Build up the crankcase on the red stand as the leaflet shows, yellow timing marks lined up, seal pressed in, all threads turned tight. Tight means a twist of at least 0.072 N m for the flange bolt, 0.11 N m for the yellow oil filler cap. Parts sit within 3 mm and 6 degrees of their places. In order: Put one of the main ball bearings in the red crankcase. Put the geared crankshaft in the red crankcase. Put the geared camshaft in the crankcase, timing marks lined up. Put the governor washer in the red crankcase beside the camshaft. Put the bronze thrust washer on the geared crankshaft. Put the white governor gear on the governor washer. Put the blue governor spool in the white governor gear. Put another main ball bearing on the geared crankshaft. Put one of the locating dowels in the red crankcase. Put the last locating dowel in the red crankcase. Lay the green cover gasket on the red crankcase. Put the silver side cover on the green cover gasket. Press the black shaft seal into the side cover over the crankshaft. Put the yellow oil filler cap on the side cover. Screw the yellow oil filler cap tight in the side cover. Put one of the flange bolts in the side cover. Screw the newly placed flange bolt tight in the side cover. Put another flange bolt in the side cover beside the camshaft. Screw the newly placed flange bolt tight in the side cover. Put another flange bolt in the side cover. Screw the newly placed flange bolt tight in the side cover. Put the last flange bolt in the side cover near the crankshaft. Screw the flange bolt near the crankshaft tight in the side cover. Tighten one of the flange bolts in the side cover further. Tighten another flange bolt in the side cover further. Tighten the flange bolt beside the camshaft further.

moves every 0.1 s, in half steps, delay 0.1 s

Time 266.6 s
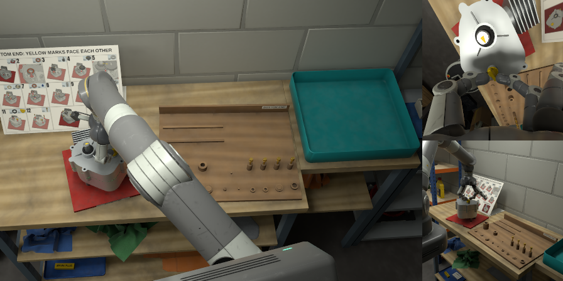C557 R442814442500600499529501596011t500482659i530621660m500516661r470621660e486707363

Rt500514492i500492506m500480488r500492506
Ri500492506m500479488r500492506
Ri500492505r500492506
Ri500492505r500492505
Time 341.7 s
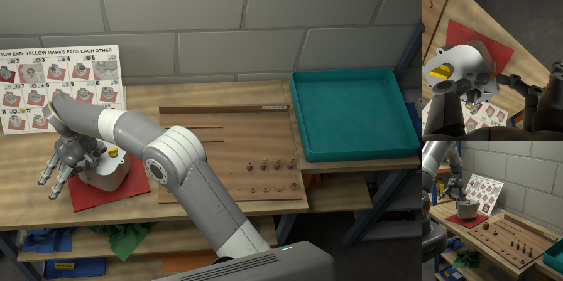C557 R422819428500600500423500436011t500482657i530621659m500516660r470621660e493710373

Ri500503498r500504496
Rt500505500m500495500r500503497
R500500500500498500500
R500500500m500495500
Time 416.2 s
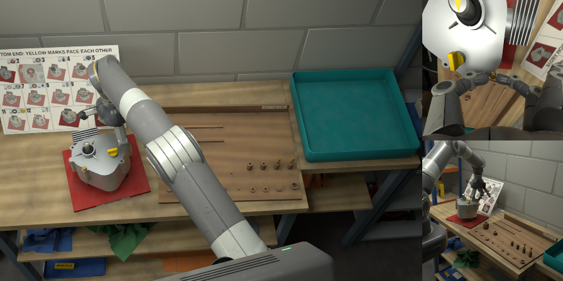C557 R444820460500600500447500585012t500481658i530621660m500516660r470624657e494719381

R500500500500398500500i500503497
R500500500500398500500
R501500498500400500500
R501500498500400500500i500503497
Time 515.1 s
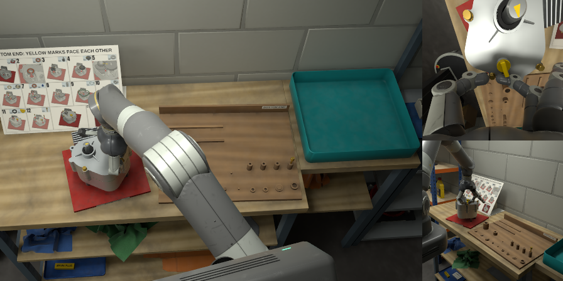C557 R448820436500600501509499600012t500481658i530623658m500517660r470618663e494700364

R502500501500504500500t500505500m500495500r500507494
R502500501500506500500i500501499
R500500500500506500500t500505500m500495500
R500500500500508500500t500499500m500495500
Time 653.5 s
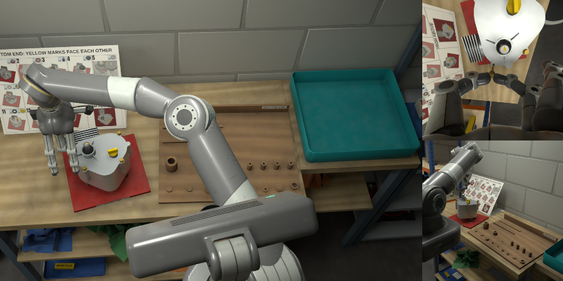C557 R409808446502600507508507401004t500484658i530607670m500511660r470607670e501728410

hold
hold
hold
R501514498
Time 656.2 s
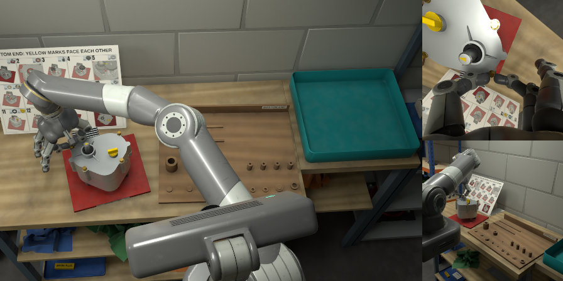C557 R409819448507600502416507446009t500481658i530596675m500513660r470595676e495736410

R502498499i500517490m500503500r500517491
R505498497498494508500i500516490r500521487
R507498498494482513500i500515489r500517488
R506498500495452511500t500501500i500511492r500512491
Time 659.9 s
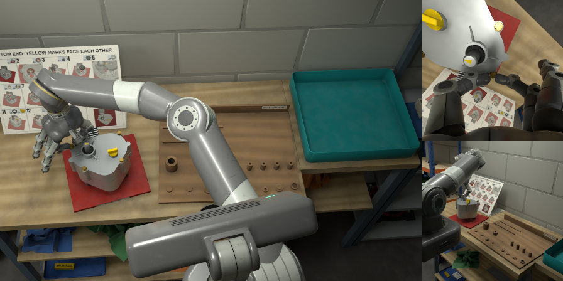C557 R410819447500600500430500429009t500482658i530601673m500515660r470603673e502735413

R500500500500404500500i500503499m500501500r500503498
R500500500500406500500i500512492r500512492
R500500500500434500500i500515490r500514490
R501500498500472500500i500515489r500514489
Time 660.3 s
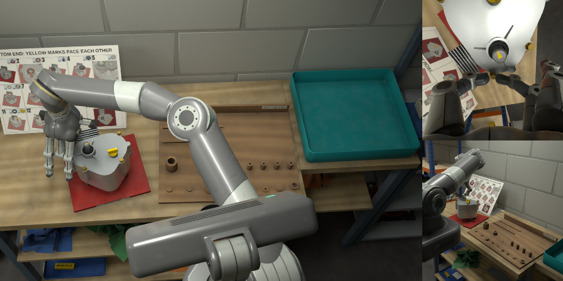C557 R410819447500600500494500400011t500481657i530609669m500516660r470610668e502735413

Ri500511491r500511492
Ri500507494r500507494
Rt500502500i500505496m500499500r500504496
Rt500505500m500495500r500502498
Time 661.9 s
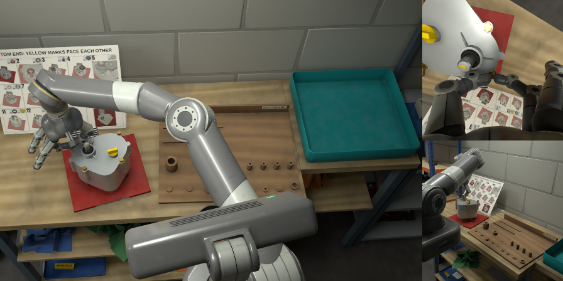C557 R410818447500600500406500466004t500485658i530609669m500512660r470609668e502736414

Ri500492505r500492505
Ri500492504r500492504
R502500501500496500500t500503499i500498501m500495498r500498501
R502500501500492500500t500501500i500504497m500499500r500504498
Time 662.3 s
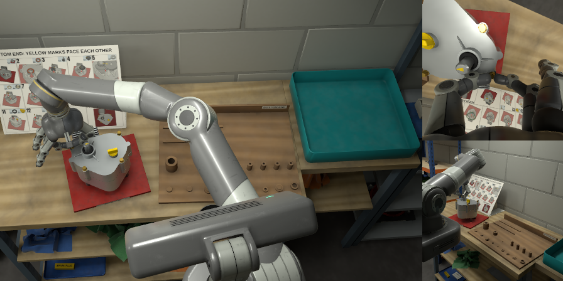C557 R410818447500600500406500466004t500485658i530599675m500512660r470600674e502736414

R502500501500472500500t500498500i500506497m500501500r500506497
R502500501500436500500t500497500m500503500
R502500501500412500500t500496500m500503500
R500500500500404500500e498504499
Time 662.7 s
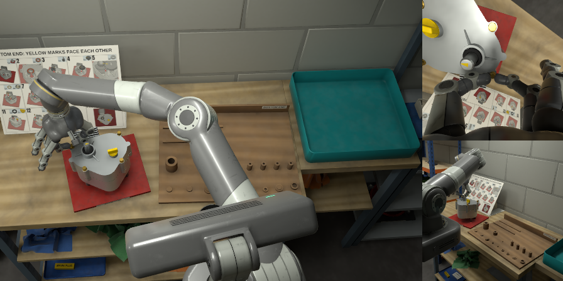C557 R410818447500600500423500437008t500483658i530605671m500514660r470605671e502735414

R500500500500404500500
R500500500500404500500i500508495m500501500r500508495
R501500498502414501500i500514491r500514491e499502504
R501500498502450501500i500514490r500514490
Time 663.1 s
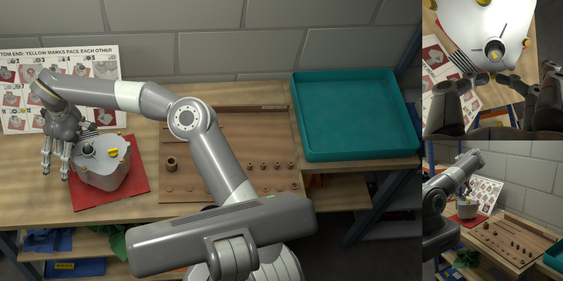C557 R410819447500600500485500401011t500481658i530609669m500516660r470610668e502736414

Ri500511491r500510492
Rr500506495
Ri500504496r500504496
R500498500500500500500t500505500i500503498m500495500r500502498
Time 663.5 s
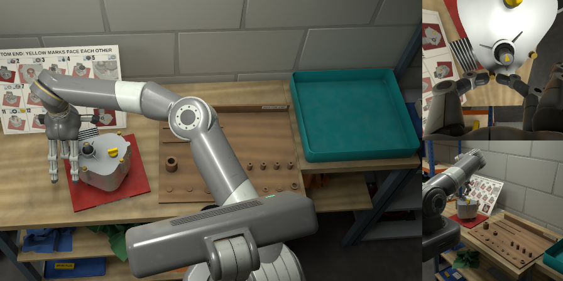C557 R410819447500600500499500400012t500481658i530623659m500516660r470623658e503736414

R500500500500498500500
Rm500495500
R500500500500502500500t500504500m500499500
R500500500500516500500t500501499i500499501m500497498
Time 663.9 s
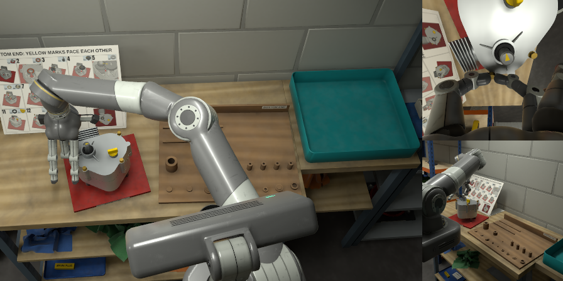C557 R410819447500600500500500400005t500485658i530625657m500513661r470624657e502736414

R500502500500550500500t500502498i500495504m500494496r500495505
R500502500500580500500t500504497i500493506m500491495r500493506
R502500501500592500500t500502498i500492506m500495497r500493506e498502501
R501500502498594499500i500492506m500494497r500492506
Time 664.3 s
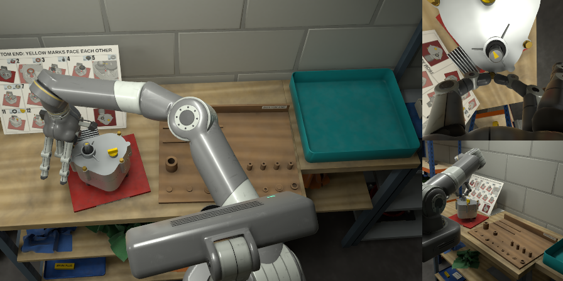C557 R410819447500600500457500410004t500485658i530619661m500512660r470619662e502735414

R501500502498594499500t500503498i500492506r500492506
R501500502500594500500i500492505m500493497r500492506e498502501
R501500502500572500500i500492505m500492496r500492505
R501500502500532500500t500504497i500492505m500491496
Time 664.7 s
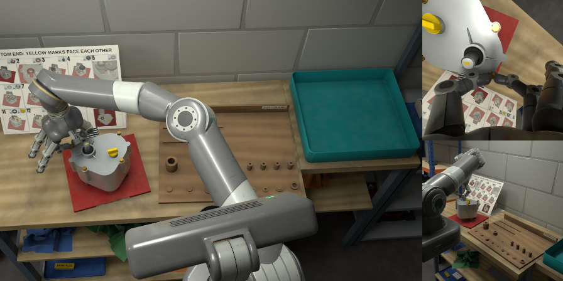C557 R410819447500600500409500460004t500485657i530609669m500512660r470610669e502736413

Ri500492505r500496502
Ri500492505r500494503
Ri500494503r500494503
R501500502500496500500t500502499i500499500m500496498r500498501
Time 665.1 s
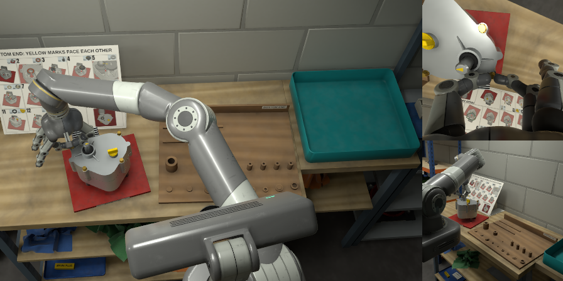C557 R410819447500600500406500467004t500485657i530600674m500512660r470602673e501736413

R501498502500490500500t500500501i500504498m500499500r500504498
R503498503500468500500t500498500m500502500
R504500501500432500500t500497500m500503500
R502500499500410500500t500497500m500503500e505504504
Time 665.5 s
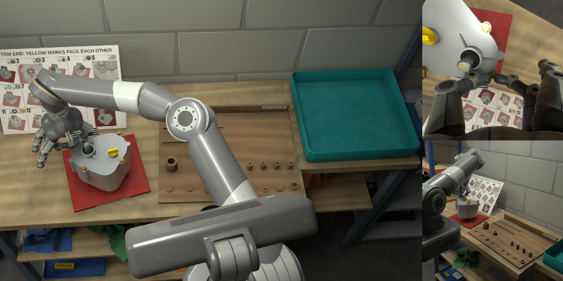C557 R410818447500600500413500450007t500484658i530603673m500514660r470604672e502735413

R501500498500404500500
R500502500500404500500i500506496r500506496
R500500500500404500500t500499500i500513491r500512492
R501500498500416500500i500514490r500515490e503506503
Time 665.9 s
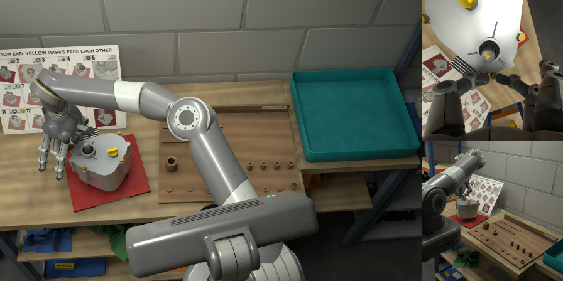C557 R410819447500600500470500405011t500482658i530606671m500516660r470608670e502735413

R500500500500454500500i500514490r500512491
R500500500500488500500i500510492r500508494
Rr500504496
Ri500502498r500502498
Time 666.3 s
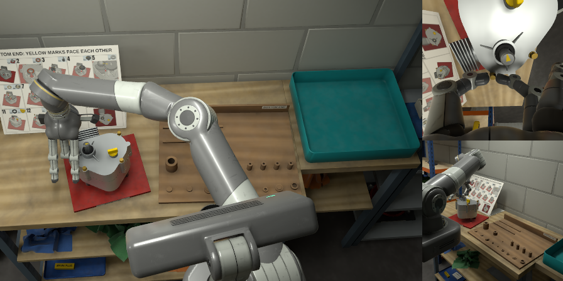C557 R410819447500600500500500400011t500482658i530622659m500516660r470623659e502736414

R502500501t500505500m500495500
R501500502500502500500r500504496
R500500500500504500500m500495500
R500500500500506500500t500504500m500499499
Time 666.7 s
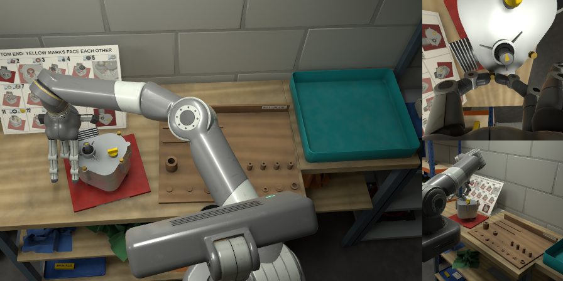C557 R410819447500600500498500400005t500485658i530622660m500513661r470621661e502736414

R500502500500520500500t500500499m500497498
R500502500500554500500t500502498i500500499m500494496r500502498
R500502500500584500500t500504497i500496504m500490495r500497502
R499500502500594500500t500503498i500494505m500493497r500495504
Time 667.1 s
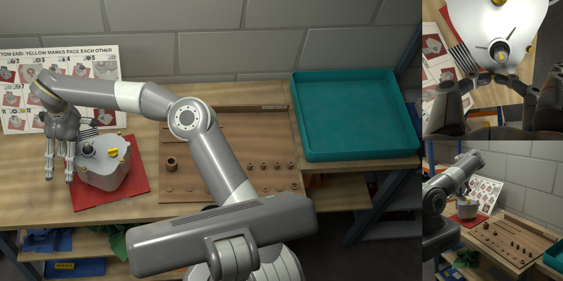C557 R410819447500600500469500405004t500485658i530620661m500512660r470619662e502735414

R499500502500596500500i500494504r500496503e501506502
R501500502500596500500t500504497i500494504m500492496r500498501
R501502504500592500500t500505497i500494504m500491496r500498501
R501502502500558500500i500492505r500499500
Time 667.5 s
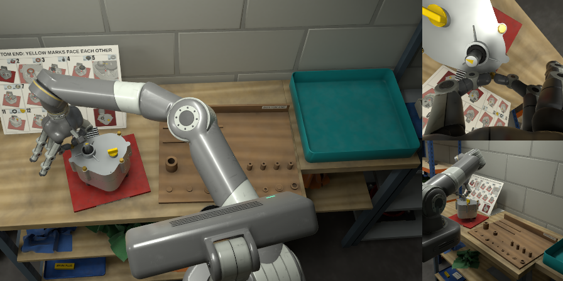C557 R410819447500600500413500451004t500485658i530612667m500512660r470608670e502736413

R501502502500520500500i500492505
Ri500492505r500503498
Ri500493504
Rt500504498i500496502m500493497
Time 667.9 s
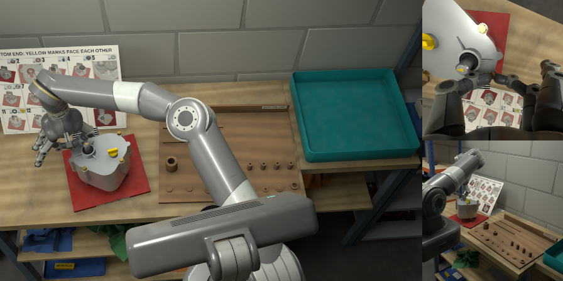C557 R410819447500600500406500467004t500485658i530603673m500512660r470604673e501735413

R503500503500494500500t500502499i500501499m500497499r500501499
R503500503500484500500t500499500i500504497m500501500r500499500
R501500502500454500500t500498500i500504498m500502500
R501500502500420500500t500496500m500503500r500503498e506504502
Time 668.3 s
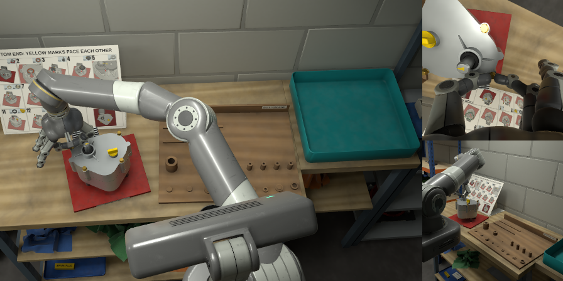C557 R410818447500600500409500458005t500485658i530603672m500513660r470599676e502735413

R502500501500406500500
R502500501500404500500i500503499m500502500r500509495
R501500498500404500500i500506496r500509495e502502501
R499500498500404500500i500504497r500510494
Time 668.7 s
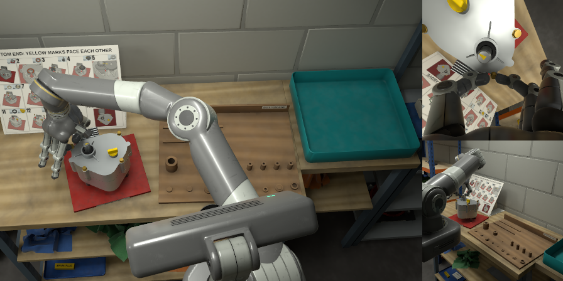C557 R410818447500600500459500409011t500482658i530608671m500516660r470601675e502736414

R500502500500430500500i500505496r500513491
R500500500500470500500i500517487r500512491
Rr500508494
Ri500512490r500505496
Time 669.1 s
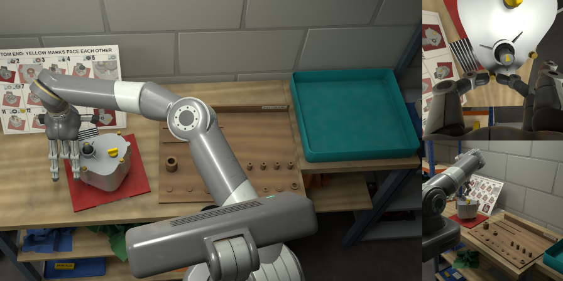C557 R410819447500600500500500400012t500482657i530615665m500516660r470614666e502735414

Rt500501501i500506494m500499500r500510491
Rt500505501i500503497m500495500
R500500500500502500500t500505500
R500500500500506500500t500505500m500495500
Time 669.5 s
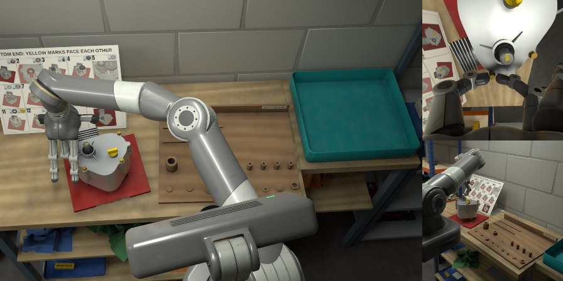C557 R410819447500600500499500400007t500484658i530624657m500514660r470619662e502735414

R502500501500508500500t500499499m500499499
R500500500500532500500t500501498i500498502m500496497r500504496
R500502500500568500500t500502498i500494505m500494497r500501499e503504503
R499500502500590500500i500493506r500499500
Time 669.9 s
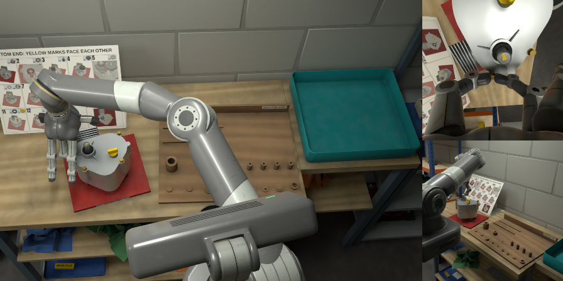C557 R410819447500600500479500402004t500485658i530624658m500512660r470619662e502736414

R501500502500596500500i500492506m500495498r500499501
R501502502500596500500t500503498i500492506m500494497r500499501e502502501
R501502502500596500500i500492506m500493497r500499501
R501502502500582500500t500504498i500492505m500492496r500497502
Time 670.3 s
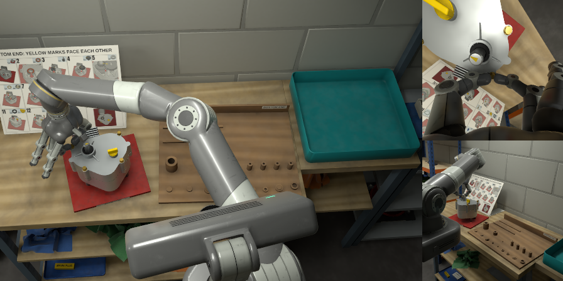C557 R410819447500600500419500441004t500485658i530614665m500512660r470615665e502735413

R501502502500542500500t500505498i500492505m500491496r500495503
R501502502500510500500i500492505r500496503
Rt500505497i500492505r500493504
Ri500492504
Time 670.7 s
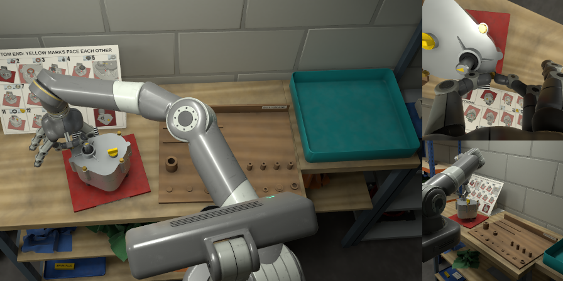C557 R410819447500600500406500467004t500485658i530604672m500512660r470611668e501735413

Rt500503498i500498501m500494497r500498501
R501500502500492500500t500501500i500504498m500499500r500505497
R503500503500472500500t500499500i500506497m500501500e505504504
R503500503500440500500t500497500m500503500
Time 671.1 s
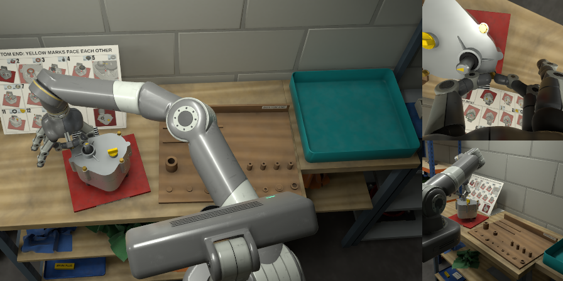C557 R410819447500600500408500462004t500485658i530602673m500513660r470609669e502735414

R502500501500414500500t500496500m500503500
R501500498500404500500e504502501
R501500498500404500500m500501500
R500502500500406500500i500509494r500507495
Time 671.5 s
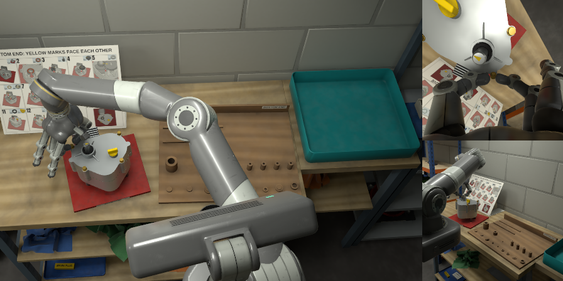C557 R410819447500600500450500414011t500482658i530604672m500516660r470610668e502735414

R500500500500412500500i500514490r500510492e502502501
R500500500500446500500i500515489r500511492
R502500501500482500500i500511491r500508493
R500500500i500507494
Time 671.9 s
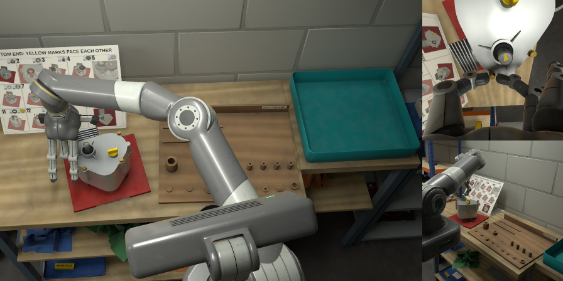C557 R410819447500600500499500400012t500482658i530619662m500516660r470620661e502736414

Ri500504497
Rt500504500i500503498m500495499r500502499
R502500501500504500500t500505500
R502500501500508500500m500495500
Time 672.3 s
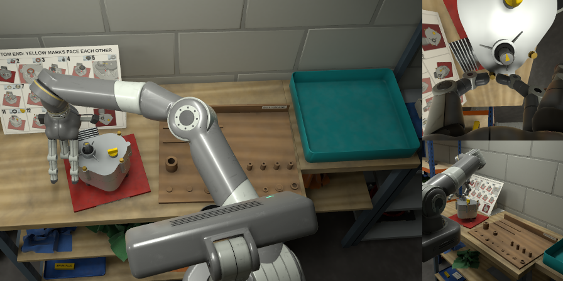C557 R410819447500600500499500400008t500483658i530625657m500514660r470625657e502736414

R500500500500510500500t500504500m500501500
R500500500500516500500t500500499m500498499
R500502500500546500500t500501498i500497502m500495497r500497503
R500502500500578500500i500494505r500493506e500502500
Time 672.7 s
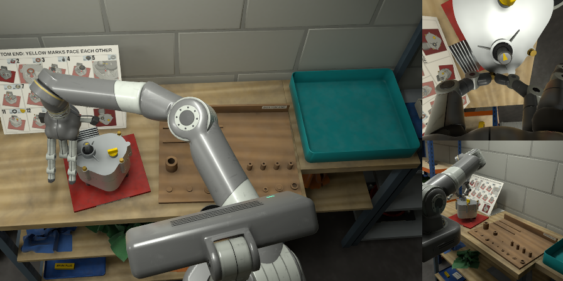C557 R410819447500600500485500401004t500486658i530625657m500513660r470625657e502735414

R499500502500590500500i500493506
R499500502500594500500t500502499i500492506m500495498r500495504e500500500
R499500504500594500500t500503499i500492506m500494498r500494505
R501500504500594500500i500492506m500493497r500492506e502502501
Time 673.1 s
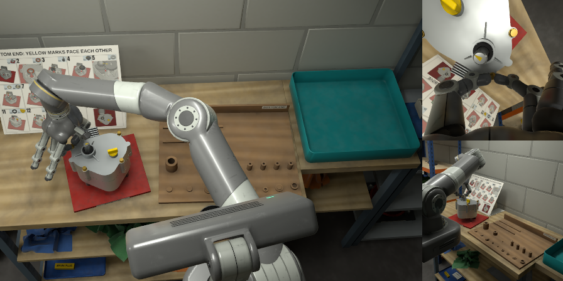C557 R410819447500600500425500434004t500485657i530616664m500513659r470618663e502735413

R501500504500566500500t500504498i500492505m500492496
R501502502500526500500i500492505m500491496
Ri500493504r500495503
Ri500492504r500494503
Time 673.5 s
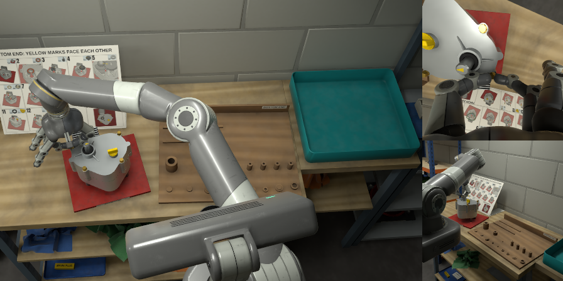C557 R410819447500600500405500467004t500486657i530606671m500513660r470610668e502736414

Rm500492496r500495503
R503500505500494500500t500502499i500500501m500496498r500501500
R503500505500488500500t500499500i500505498m500501500r500505498
R503500503500460500500t500498500m500502500
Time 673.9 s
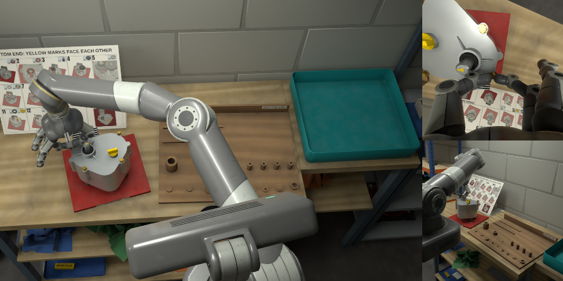C557 R410819447500600500406500465004t500486657i530602673m500513660r470608670e502735414

R501500502500426500500t500496500i500502498m500503500
R502500501500408500500r500503498e503504503
R501500498500404500500
R501500498500404500500i500506496r500505496
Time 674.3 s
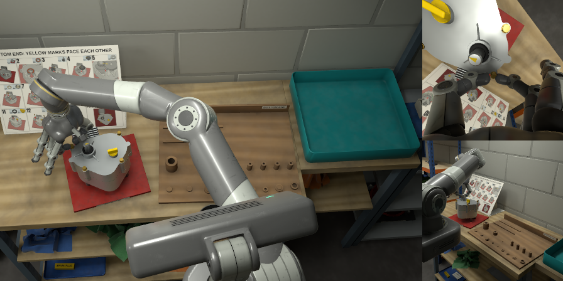C557 R410819447500600500440500420010t500482657i530605671m500516660r470610669e502736414

R500500500500404500500i500512492r500509493e502502501
R500500500500424500500i500513491r500510492
R502500501500462500500i500512492
R500500500i500508493r500505496
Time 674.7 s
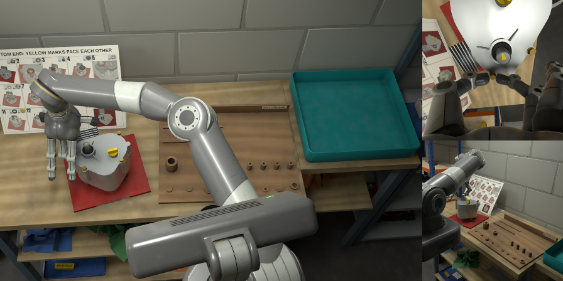C557 R410819447500600500498500400011t500482657i530617663m500516660r470617664e502736414

R500500500i500505495r500505496
Ri500503497r500505496
R500500500500502500500t500505501i500503498m500495500r500505495
R501500498500506500500r500503497
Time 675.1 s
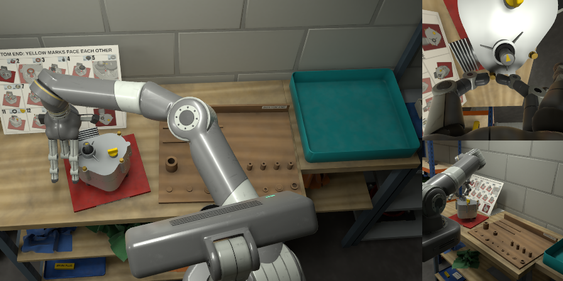C557 R410819447500600500499500400011t500482657i530624657m500516660r470622659e502736414

R501500498500510500500m500495500
R500500500500510500500t500499500i500499501m500499500
R500502500500526500500t500501498i500498502m500497498r500499501
R500502500500560500500t500502498i500495505m500495497r500494505
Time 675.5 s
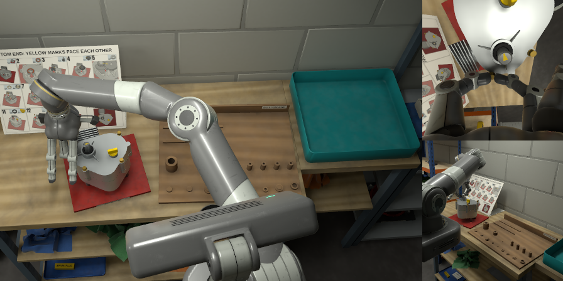C557 R410819447500600500491500400005t500485658i530625657m500513660r470624657e502735414

R499500502500584500500t500503498i500494505r500493506e502504501
R499500502500592500500i500494505r500492506
R499500502500594500500i500495504m500495498r500492506
R499500502500594500500i500493505m500494497r500492505e499502502
